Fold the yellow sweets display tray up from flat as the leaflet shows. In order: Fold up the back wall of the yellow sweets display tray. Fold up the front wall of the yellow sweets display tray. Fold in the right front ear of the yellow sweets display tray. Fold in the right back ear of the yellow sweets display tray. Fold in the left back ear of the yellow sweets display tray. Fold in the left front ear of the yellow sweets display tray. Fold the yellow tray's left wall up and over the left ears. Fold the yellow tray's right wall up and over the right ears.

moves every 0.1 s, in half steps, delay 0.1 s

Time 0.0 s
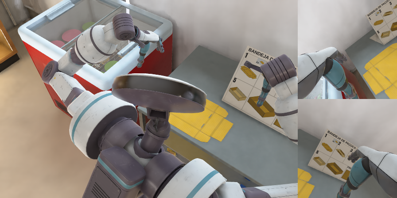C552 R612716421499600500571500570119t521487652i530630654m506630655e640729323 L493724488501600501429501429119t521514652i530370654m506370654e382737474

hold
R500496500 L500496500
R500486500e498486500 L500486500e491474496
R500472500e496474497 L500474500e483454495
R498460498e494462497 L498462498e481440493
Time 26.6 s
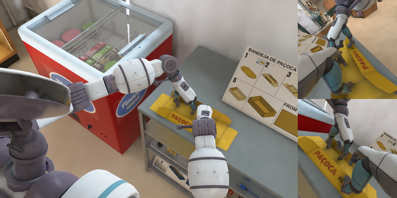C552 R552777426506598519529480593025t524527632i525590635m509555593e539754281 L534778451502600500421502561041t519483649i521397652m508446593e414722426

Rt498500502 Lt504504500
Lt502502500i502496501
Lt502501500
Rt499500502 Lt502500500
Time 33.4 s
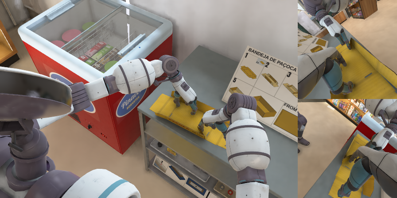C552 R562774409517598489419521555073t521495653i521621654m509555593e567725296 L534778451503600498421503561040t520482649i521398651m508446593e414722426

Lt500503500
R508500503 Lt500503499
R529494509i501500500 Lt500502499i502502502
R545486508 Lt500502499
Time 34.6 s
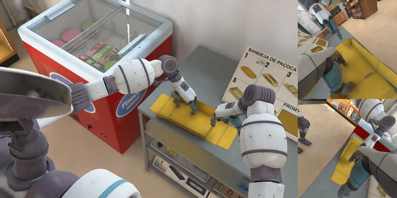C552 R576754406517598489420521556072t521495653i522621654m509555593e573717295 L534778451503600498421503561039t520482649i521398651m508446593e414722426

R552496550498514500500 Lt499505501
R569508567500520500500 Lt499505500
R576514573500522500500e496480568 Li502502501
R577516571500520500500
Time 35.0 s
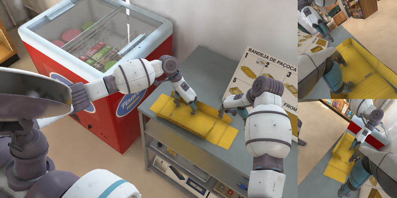C552 R589755418515598486428521566072t521495653i522621654m509555593e572714306 L534778451503600498421503561040t520482649i521398651m508446593e414722426

R573518570500520498500 Lt499504500
R555538555500516498500 Lt499503499
R533566530501510496500 Lt499502499
R514584511 Lt499501499i502502501
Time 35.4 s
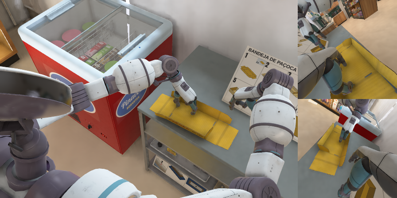C552 R598762427513598484434521572072t521495653i522621654m509555593e569711318 L534778451503600498421504561040t519483648i521398651m508446593e413722426

R504580501 Lt499500499
R500556500
R500530500 Lt500499500
Lt502501502
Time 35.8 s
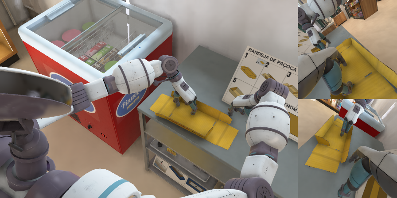C552 R598773426514598484434521572072t521495653i522621654m509555593e567715318 L534778451503600498421504561040t519482648i521397651m508446593e413722426

Lt503502502
Lt501503502
Lt500504501
Lt500505501
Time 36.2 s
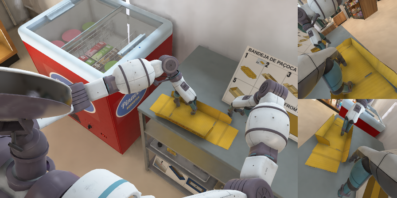C552 R598773426514598485434521573072t521495653i522621654m509555593e567715318 L534778451503600498421503561040t519482649i522398652m508446593e414722426

Lt500506501
R499504504 Lt500507501
hold
Lt500506500
R502504502 Lt499506499
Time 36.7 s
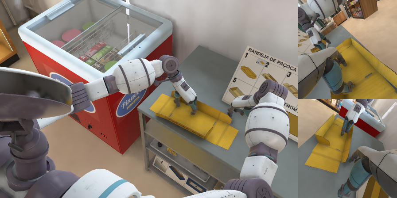C552 R598773426514598485434521573072t521495653i522621654m509555593e567716318 L534778451503600499421503561040t520483650i522399652m508446593e414722426

Lt499505499
R500504498 Lt500503499
R491504480 Lt501502499
R478504462 Lt499501499
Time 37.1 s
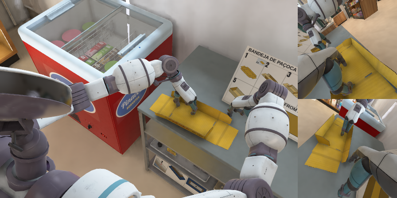C552 R598773426514598485434521573072t521495653i522621654m509555593e567716316 L534778451503600498421504561041t519483648i522398651m508446593e413722426

R470504452 Lt499500499i502502501
R461504454500500502500 Lt498498499
R453506465 Lt498497498
R445506478 Lt502501501
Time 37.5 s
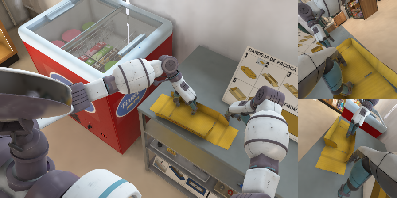C552 R590773416515598485435521573073t521495653i521621654m509555593e569720304 L534778451503600498421504561041t518482647i522397651m508446593e413722426

R440506495e498512477 Lt501503503
R439508509 Lt502504503i501503500
R447510525 Lt503503502i501503500
R454510539
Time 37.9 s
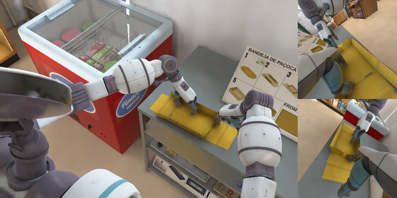C552 R579774416515598485435521573072t521495653i521621654m509555593e567723302 L534778451503600499421503561040t519483649i522398651m508446593e414722426

R469506547 Lt503503500
R479502547 Lt503503500
R492502545 Lt502503500i501502501
R499502538 Lt500502500
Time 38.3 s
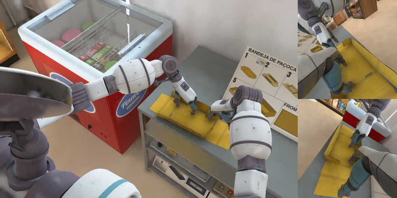C552 R573774424514598484434521573072t521495653i522620655m509555593e565724310 L534778451503600498421503561040t521482649i521398651m508446593e414722426

R502504525 Lt500501500
R503502509i499502500 Lt500501499
R507498485i497505499 Lt500500499i501502502
R511492463i497506499 Lt501500499
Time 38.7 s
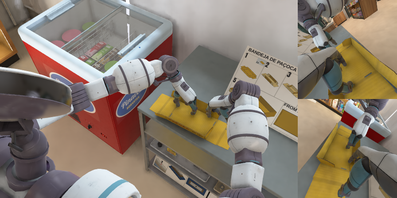C552 R573774428514598484434521572071t521495653i523618655m509555593e564723312 L534778451503600498421504561040t521482648i521397651m508446593e413722426

R521482451 Lt501502501i502503502
R529474452i500499500 Lt501503502
R537458466 Lt500504503
R534446480i501498500 Lt498504502
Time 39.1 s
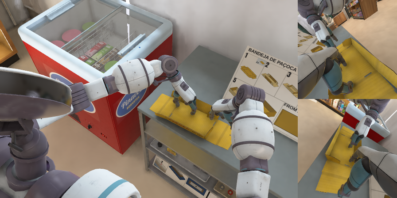C552 R577769418514598485434521573073t521495653i521622655m509555593e568721303 L534778451503600498421504561040t521482649i521398652m508446593e413722426

R523442494 Lt497504501
R514448501t500501500i500499500 Lt496505500
R504470511502506502500t500504500i500496500 Lt497506500i502502500
R494492519503514505500t500507500i500492500 Li502501500
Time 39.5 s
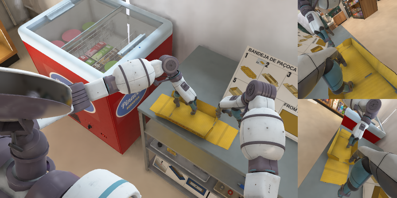C552 R581758417514598485435521573072t522495654i521620655m509555593e571717303 L534778451503600498421503561040t521482650i521399652m508446593e413722426

R484510532507524507500t500510500i500490500 Lt497505500
R478512541511530508500t500510500i500490500 Lt496504499
R473514546513536508500t500510500i500490497 Lt496503499
R471514546515538509500t500508498i500496500 Lt496501499i501501501
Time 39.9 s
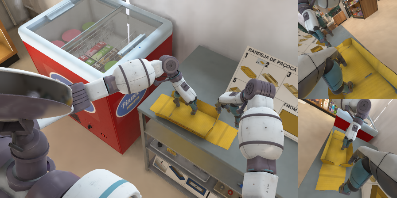C552 R577758423507599489448513584055t522506654i521608655m509555593e568722303 L534778451503600498421503561041t519483649i522398651m508446593e413722426

R471514548515538507500t500504499i500496497 Lt499500499
R471514546515538505500 Lt499500498
R471516546517538505500t500502499i500498500 Lt500499498
R469516545518538503500t500505500i500497501m500500499 Lt503501501
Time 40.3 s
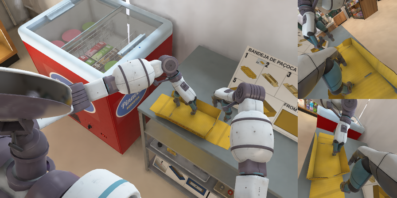C552 R570761434500600499475501597046t522512652i521602652m509555593e563728302 L534778451503600498421504561041t517482647i521397651m508446593e413723426

R471516546518538503500t500501499i500500499m499500500 Lt503501502
R472514544516536501500t500500498m499500500e470534499
R476514534512528500500t502498498i500502499m500500501 Lt501502502
R483510525510520500500t501499499 Lt501503501i502503501
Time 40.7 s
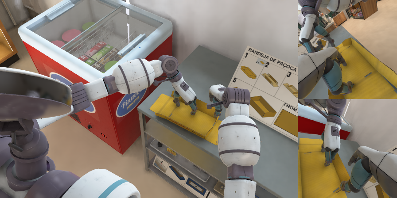C552 R565763441499600508497492600043t522514651i521602651m508555593e557735302 L534778451503600498421504561040t519482648i521397651m508446593e413722426

R491508515506510499500t499499499
Rt499500500 Lt501504501
Rt498500500 Lt501504500
hold
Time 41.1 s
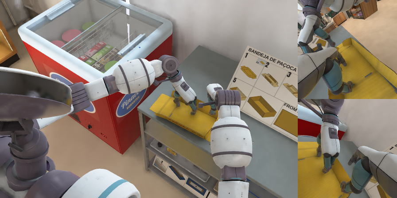C552 R564764444500599512503488599044t521514650i521603652m509555593e556737302 L534778451503600498421503561040t520483649i522398651m508446593e414722426

Lt500503500i501502501
R505518505502500500500 Lt501501499
R508546510508500501500
R508566510508500501500 Lt501500499
R503566505
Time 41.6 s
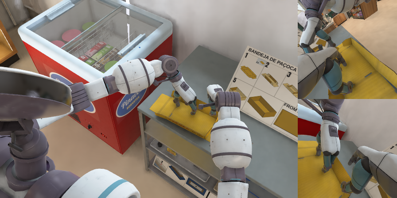C552 R565771445500599515503485599044t521514650i521603652m509555593e553739301 L534778451503600498421504561041t521483648i521397651m508446593e413722426

R497548495496502499500 Lt501500500
R488528486490502498500 Lt501502501
R487512481494500499500 Lt501502502
R491504484504500501500 Lt499502502
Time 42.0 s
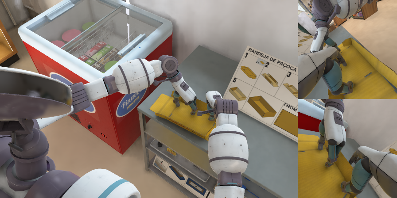C552 R563777443501599512504488599044t521514650i521603652m509555593e552741299 L534778451503600498421504561040t521482648i521397651m508446593e413722426

R494500487512500500500 Lt499503501
R494498489516500501500 Lt499504501
R492498486514500501500 Lt499506501
R492498486512500500500
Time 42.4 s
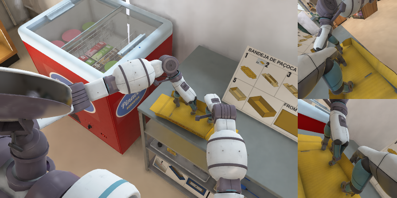C552 R561776439501598521503479598044t521514650i521603652m509555593e551744292 L534778451503600498421503561040t521482649i521398651m508446593e413722426

R496502491514500499500 Lt498505500
R497510495520500500500
R500516500526500501500 L493520503t498505499
R502520500526500501500t504500500 L493502503
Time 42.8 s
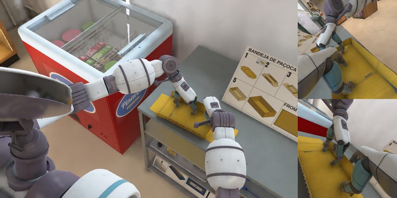C552 R560775438502595531503469595044t521514650i521603652m509555593e548746285 L534778451503600498421503561040t521483649i521398651m508446593e413722426

R502526502522500500500 L495482503t496504500
Rt500499500i500499500 L497462504t501501500
Rt502498500 L498442512503498505500t503501504i500496503e490472523
Rt500495501 L490432521503494505500t502505504i499492502e485466528
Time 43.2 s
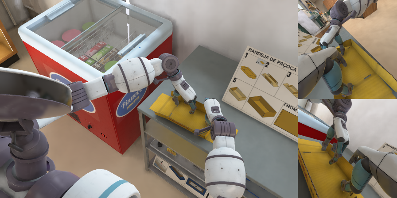C552 R561775438502591541503459591041t523518649i521603652m509555593e547748281 L533772451501600500421501561043t519486649i523400652m508446593e412720429

Rt499495501 L478438543505490507500t502509504i499489502
Rt497495500i500499499 L459460568506482511500t502512501i499489500
Rt497496500 L448482586506476513500t502512501i500489500
Rt494497500 L444490596507474516500t500510500i500491500
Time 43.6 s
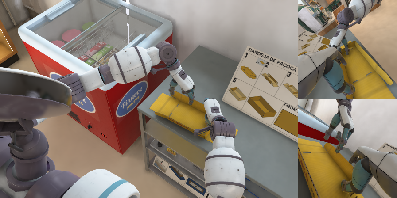C552 R560775438502591541503459591040t522518648i521602651m509555593e547748281 L527761461495600504415493553060t522497653i521386655m508446593e407713434

Rt497498500 L444492594507476516500
Rt497499500 L447494590507476516500
Rt498499500 L456508573506480513500
L475520548504488509500
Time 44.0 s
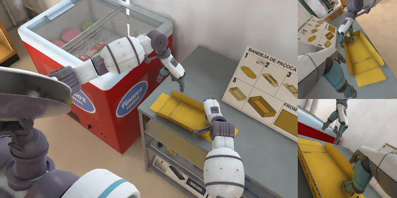C552 R560776439502591542503458591037t519520647i521602651m509555593e547748281 L515759479484598506409483537072t521505653i521379655m508446593e403708438

Rt500497501i501500501 L490526523
Rt500497501 L497518508502498502500e500496502
hold
hold
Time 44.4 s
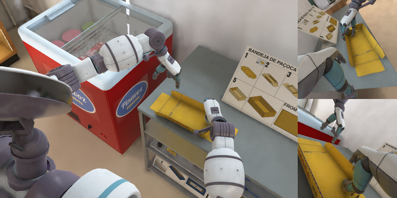C552 R560776439502591542503458591036t519522646i522603652m509555593e546748281 L512762484480598507408479533072t521505653i521379655m508446593e403707438

Ri500499500
hold
Rt499497500
L502502500
hold
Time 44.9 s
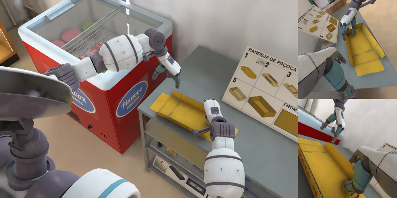C552 R560776439502591542503458591036t519522646i522603652m509555593e546748281 L512762484481598507408479533072t521505653i521379655m508446593e403707438

Rt499498501
hold
Ri499498500
Rt499499501
L502506502
Ri500499500 L501520504
L501536506
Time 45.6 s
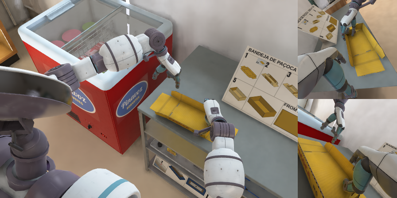C552 R560776439502591542503458591034t519523646i521601652m509555593e546748281 L512763484481598507408479533072t521505653i521379655m508446593e404707438

L501546506500502500500
Rt498497501i501500500 L499542504
L490528490
Rt499497501 L476512475
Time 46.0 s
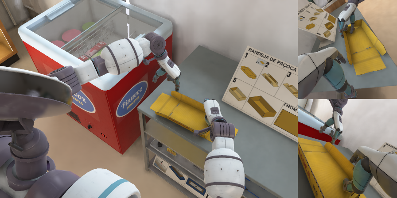C552 R560776439502591542503458591034t519524646i521602652m509555593e546748281 L512770484481598507408479534072t521505653i521379655m508446593e404710436

Rt497497501 L468502462
Rt499496501 L472498452
Rt497496501i500501500 L486500445
Rt499496501 L501502439
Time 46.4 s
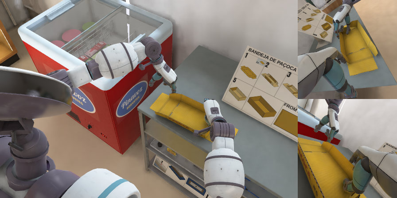C552 R560776439502591542503458591034t518524646i522602652m509555593e546748281 L506771476481598508408479534072t521505653i521379655m508446593e393715436

L517504442e495510495
Rt498496501 L532508447e513508496
L546508460
Rt499496501 L552510471i500500499
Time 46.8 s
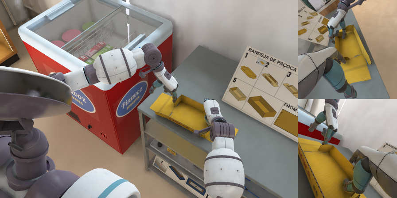C552 R560776439502591542503458591034t518524645i522602652m509555593e546748281 L510771464481598508408479534072t521505653i521379655m508446593e395717435

Rt499496501 L553508487
L549512497
L542512505
L531508510i500499500
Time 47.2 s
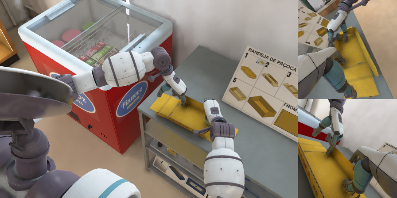C552 R560776439502591542503458591035t518524645i522603652m509555593e546748281 L520773462481598507408479534072t521505653i521380654m508446593e404717433

Rt499496501i499499500 L517504507
L503502505
L480502496
Rt500495501 L461502493
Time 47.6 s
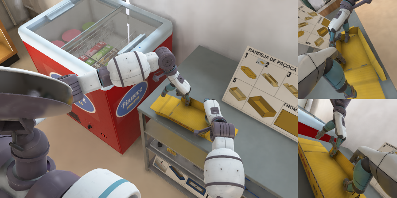C552 R560776439502591542503458591035t518524645i521603652m509555593e546748281 L522773462481598508408480534072t521505653i521379654m508446593e405717433

Ri501498500 L443504500
L439502513
Rt501494501i501498500 L442502530
L454498539
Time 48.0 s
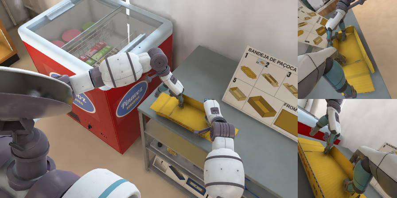C552 R560776439502591542503458590035t518523645i521602652m509555593e546748281 L510773464481598508408480534072t521505653i521379654m508446593e393718434

L468482529498504502500e479482513
Rt502494501 L476460512498508502500e481476515
L473440493500514500500e474474518
Rt502494501 L461438481500518500500
